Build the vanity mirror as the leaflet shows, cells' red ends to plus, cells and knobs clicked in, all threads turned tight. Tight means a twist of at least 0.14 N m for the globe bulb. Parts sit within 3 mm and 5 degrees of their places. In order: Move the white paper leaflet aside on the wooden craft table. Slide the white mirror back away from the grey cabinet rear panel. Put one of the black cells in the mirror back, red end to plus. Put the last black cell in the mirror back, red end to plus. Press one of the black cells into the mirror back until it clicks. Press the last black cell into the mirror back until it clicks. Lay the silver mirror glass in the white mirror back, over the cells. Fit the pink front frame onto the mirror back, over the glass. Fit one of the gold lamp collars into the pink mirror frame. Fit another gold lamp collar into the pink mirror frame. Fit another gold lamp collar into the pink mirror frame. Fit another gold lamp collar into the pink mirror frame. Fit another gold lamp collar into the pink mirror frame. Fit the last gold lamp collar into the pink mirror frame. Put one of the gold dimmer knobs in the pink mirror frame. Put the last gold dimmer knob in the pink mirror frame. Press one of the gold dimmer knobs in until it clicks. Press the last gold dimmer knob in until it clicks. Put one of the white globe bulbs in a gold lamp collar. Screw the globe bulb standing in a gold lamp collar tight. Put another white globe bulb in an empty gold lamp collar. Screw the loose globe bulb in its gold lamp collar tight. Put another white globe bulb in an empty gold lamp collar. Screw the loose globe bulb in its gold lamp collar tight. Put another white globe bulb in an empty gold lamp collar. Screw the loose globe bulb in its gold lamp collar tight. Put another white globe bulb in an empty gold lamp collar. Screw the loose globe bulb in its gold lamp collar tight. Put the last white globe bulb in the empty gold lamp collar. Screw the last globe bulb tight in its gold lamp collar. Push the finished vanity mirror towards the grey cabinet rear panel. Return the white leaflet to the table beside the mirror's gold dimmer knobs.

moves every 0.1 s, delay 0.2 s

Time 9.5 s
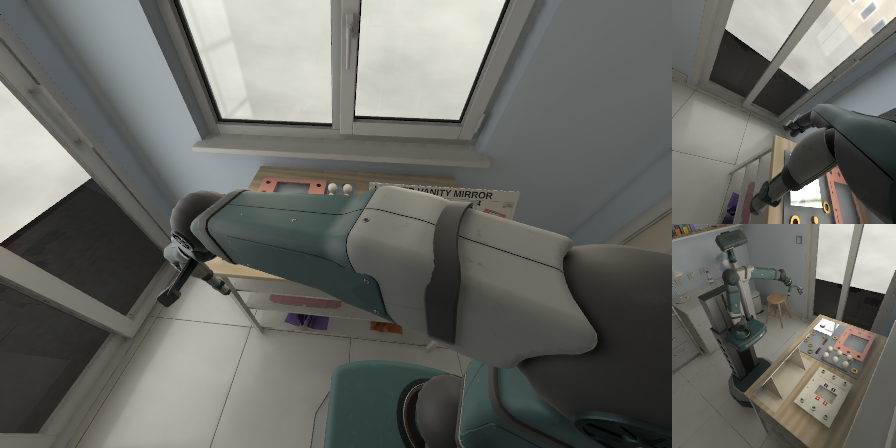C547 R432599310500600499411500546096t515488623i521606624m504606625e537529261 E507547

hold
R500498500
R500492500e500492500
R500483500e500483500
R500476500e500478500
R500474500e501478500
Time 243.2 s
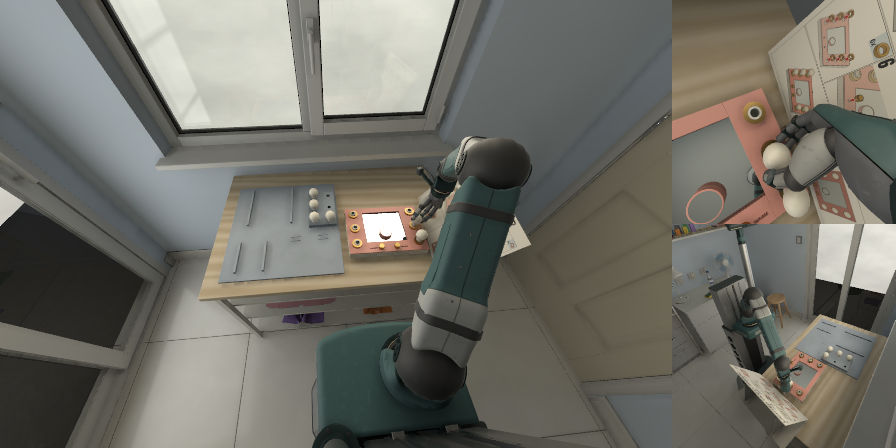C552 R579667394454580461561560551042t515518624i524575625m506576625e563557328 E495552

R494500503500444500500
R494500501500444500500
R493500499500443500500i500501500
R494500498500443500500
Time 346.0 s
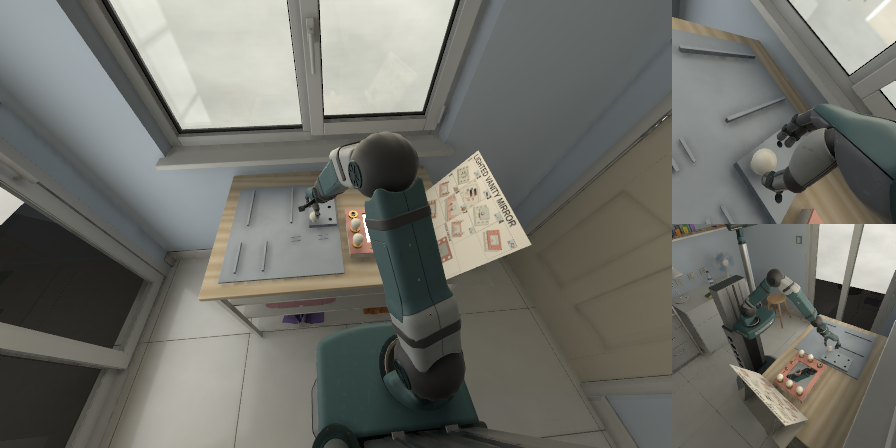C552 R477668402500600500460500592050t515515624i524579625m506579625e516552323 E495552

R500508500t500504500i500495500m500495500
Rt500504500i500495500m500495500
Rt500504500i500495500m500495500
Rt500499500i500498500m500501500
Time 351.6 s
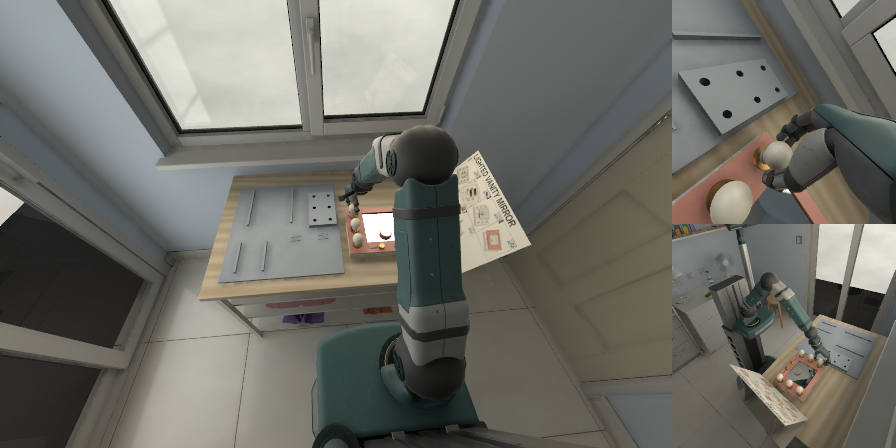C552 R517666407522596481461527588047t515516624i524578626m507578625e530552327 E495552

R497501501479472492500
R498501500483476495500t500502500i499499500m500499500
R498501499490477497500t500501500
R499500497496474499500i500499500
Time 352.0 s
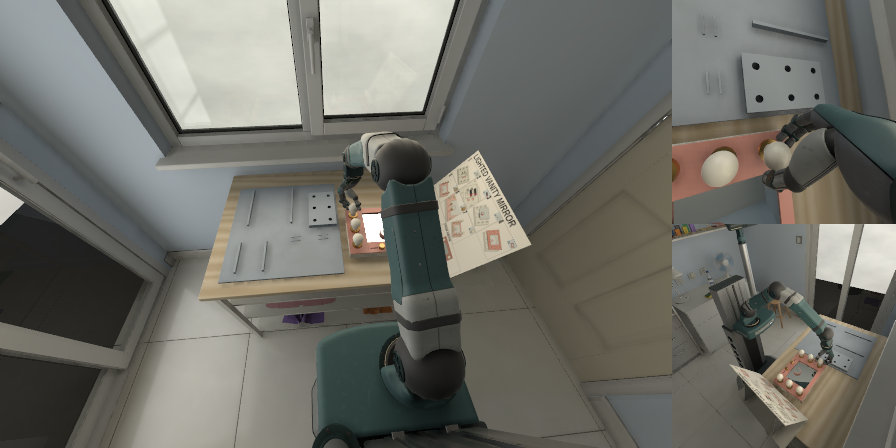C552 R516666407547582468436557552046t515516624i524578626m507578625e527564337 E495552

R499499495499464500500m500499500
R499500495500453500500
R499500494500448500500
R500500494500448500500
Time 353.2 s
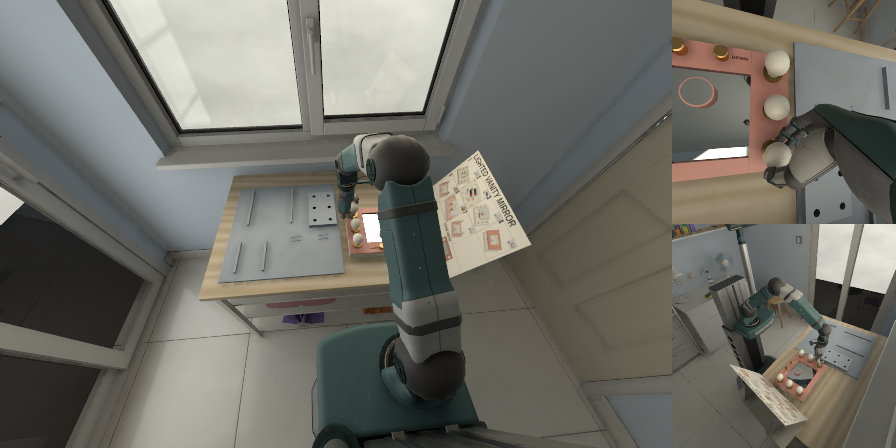C552 R516666406535580549454560435036t515521625i524572626m506572626e525556330 E495552

R500500501500502500500t501518496i499490498m500491497
R500500501500511500500
R499500502500524500500t501518496i498490498m500490497
R498500504500539500500
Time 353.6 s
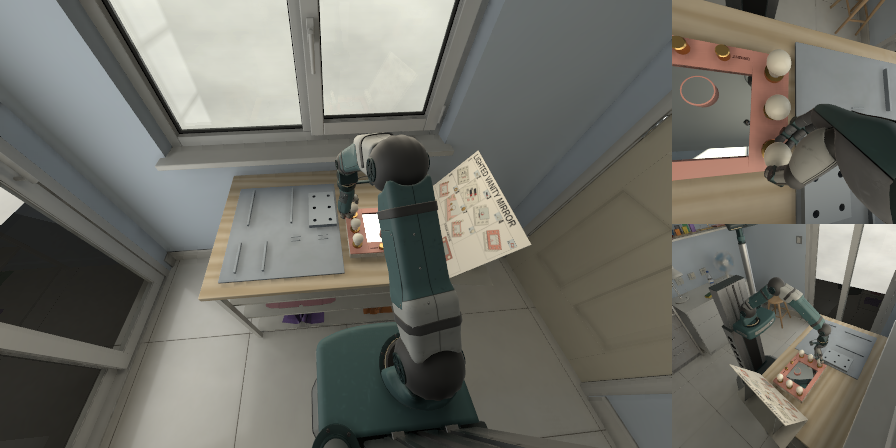C552 R516666406536580548452560436033t515523624i524570625m507571625e525557331 E495552

R498500506500550500500
R499501507500556500500
R500501507501557500500
R502501507501557500500
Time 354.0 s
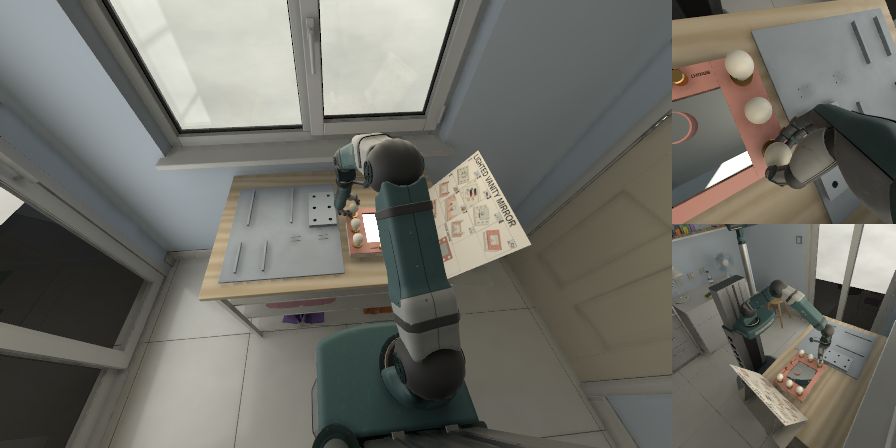C552 R516666406557580519425560474033t514523624i524570626m507572625e525562334 E495552

R503500507500557500500
R504500506500557500500
R506501505500557500500
R507500504500557500500
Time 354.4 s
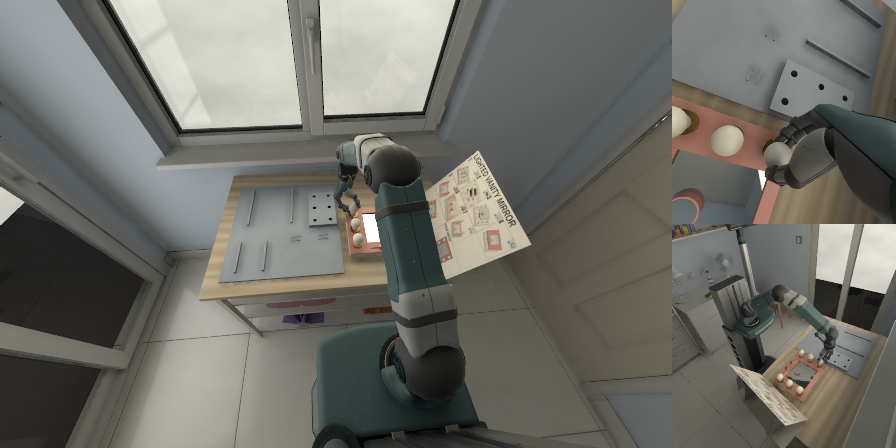C552 R516666407553580470430561538033t515523624i524570626m507572625e527566338 E495552

R507500503500557500500
R508500502500557500500
R508500500500557500500
R508500499500557500500
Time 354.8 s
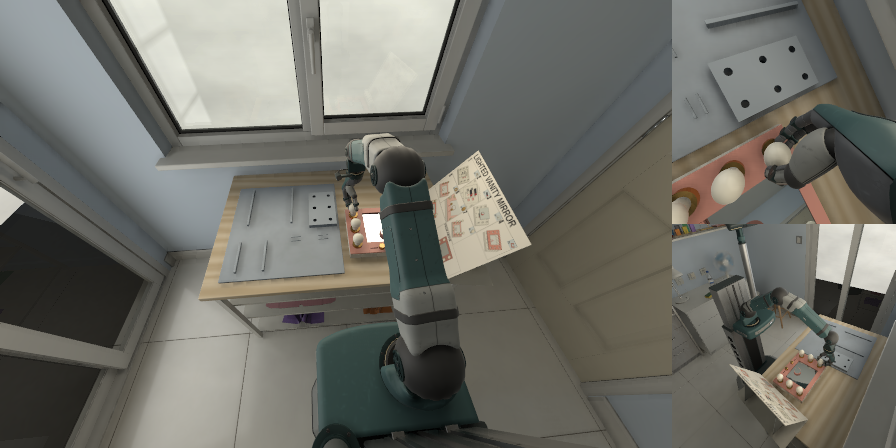C552 R517666407508580440489560579033t515523624i524570626m507571625e530566338 E495552

R507500498500557500500
R506500496500557500500
R505500495499557500500
R504500494499557500500
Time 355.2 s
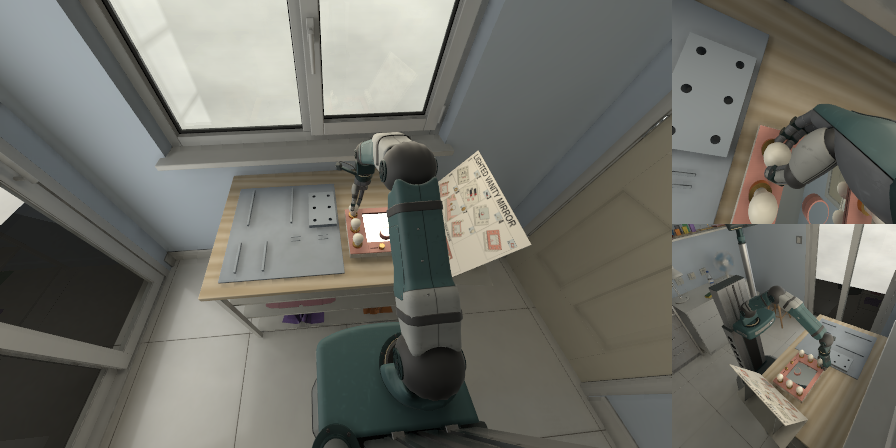C552 R518666407467580450544560567033t515523625i524570626m507571625e533561336 E495552

R503500494499556500500
R501500494499556500500t503519495
R500500494500557500500
R499500494500557500500
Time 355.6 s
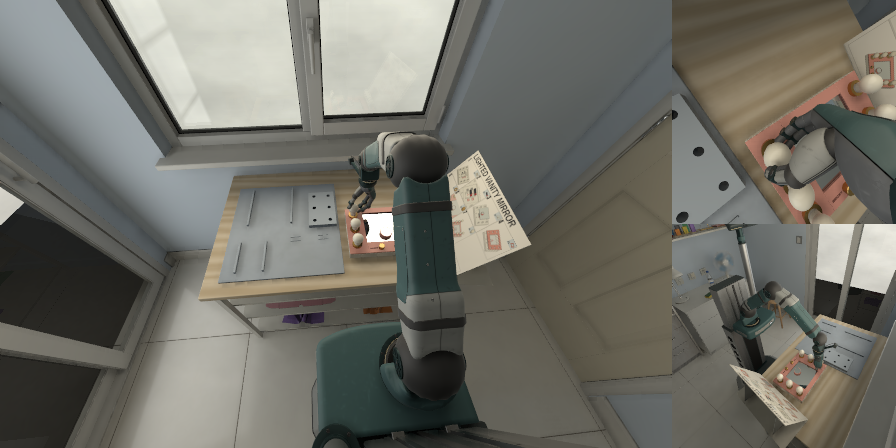C552 R518666407441580491579560512033t515523625i524570626m507571625e534556331 E495552

R497500494499554500500
R497500496499544500500
R498500498500531500500t502514497i499493499m499493498
R500500500500507500500t500505499i500497499m500497499
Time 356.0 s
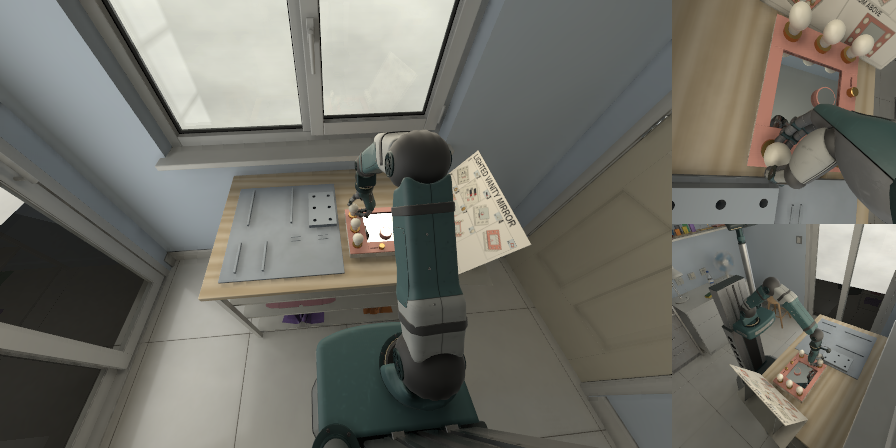C552 R518666406452580536564560452033t515523624i524570626m507571625e531553328 E495552

R502500502500483500500t500499500i500501500m500501500
R503500504500462500500t499497500i500503500m501503500
R503500505500449500500t500495500i500505500m500505500
R502500506500444500500t500495500i500505500m500505500
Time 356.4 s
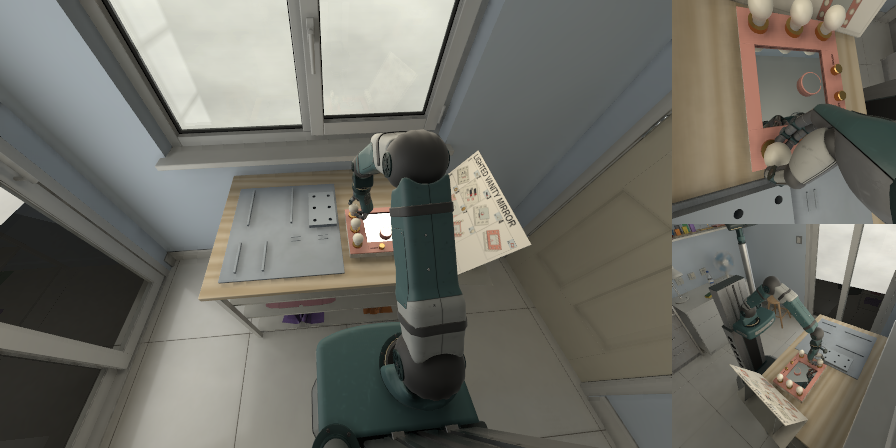C552 R518666406452580535564560452035t515521625i524572626m506572626e532554329 E495552

R500500506500444500500t500497500i500502500m500502500
R499500506500444500500t500499500
R498500506500444500500t500501500
R497500505500444500500
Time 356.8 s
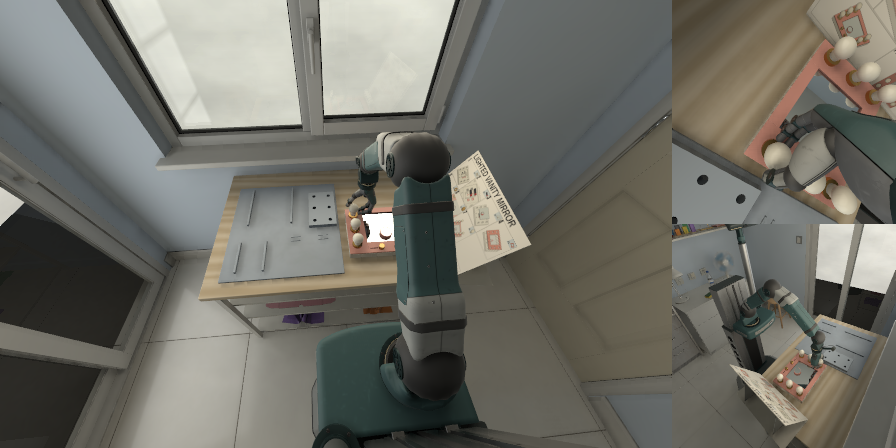C552 R518667407441580489579560513044t515517625i524576626m507577626e534558333 E495552

R496500504501443500500
R495500503501443500500
R495500503500444500500
R494500502500444500500
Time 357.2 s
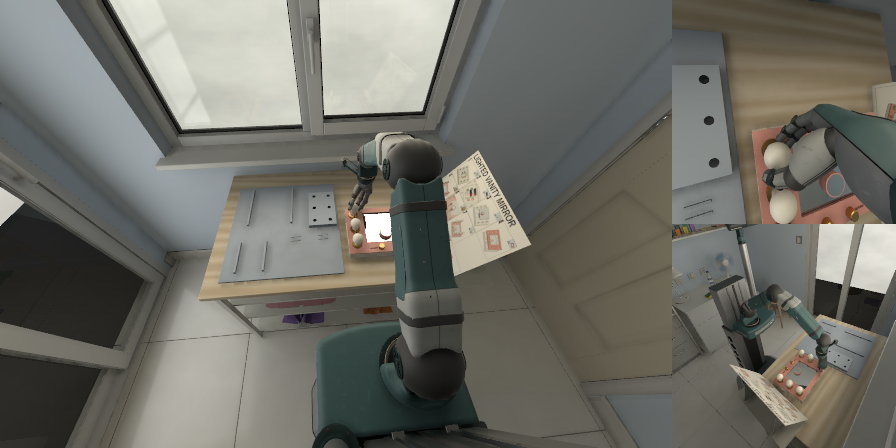C552 R517667407468580449543560567043t515518625i524576626m507576626e533563337 E495552

R494500500500443500500
R494500498500443500500
R495500497500444500500
R495500496500444500500
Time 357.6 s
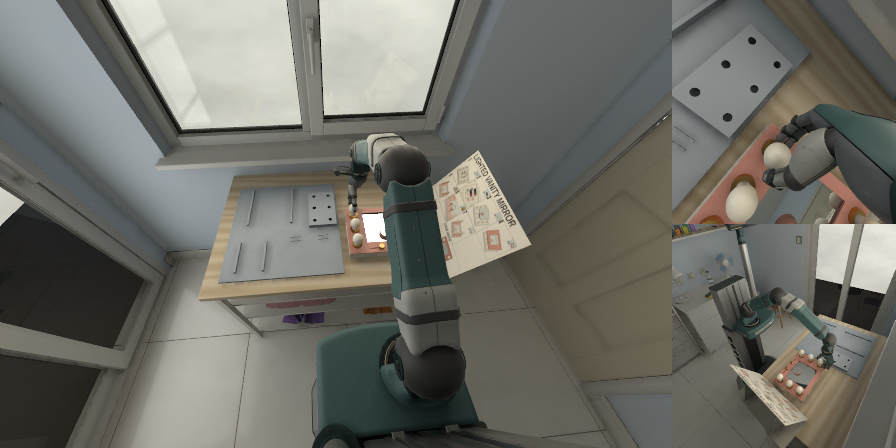C552 R517666407516580442479560577043t515518625i524576626m507576626e529567339 E495552

R496500496500444500500
R497500495500444500500
R498500494500444500500
R499499493499444500500
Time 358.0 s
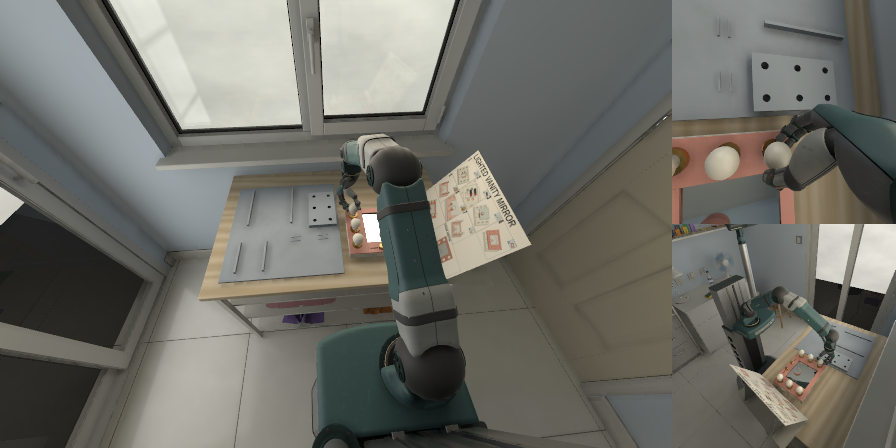C552 R516667407553580472429560537043t515518625i524576626m507576626e526565337 E495552

R500499494499444500500
R502500494500443500500
R504500495500445500500t500505500i500494500m500494500
R503500496500455500500
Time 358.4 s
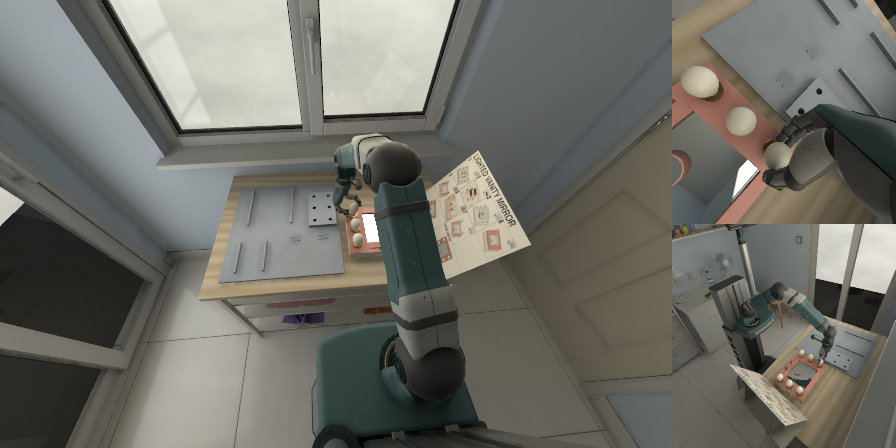C552 R516667406557580520425560473043t515518625i524576626m507576626e525560333 E495552

R502500498500468500500t500505500i500494500m500494500
R501499499500483500500t500501500i500499500m500500499
Rt500506499i499495499m500497499
R501500500t500514497i499492498m500494498
